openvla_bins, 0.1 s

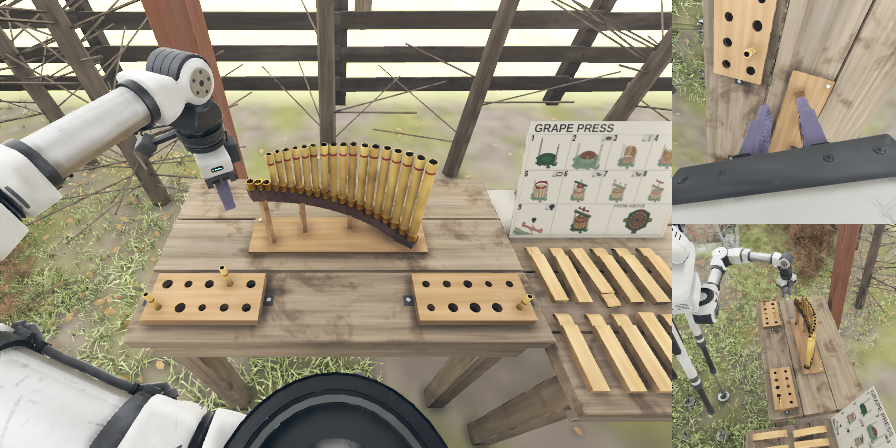R -209 -52 593, 0 65 76, -48 -66 57, 31. Base. Head 0 49. Camera 630, 0 -66 -75

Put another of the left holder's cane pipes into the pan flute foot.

124 145 131 128 127 127 72 128 128 128 128 128
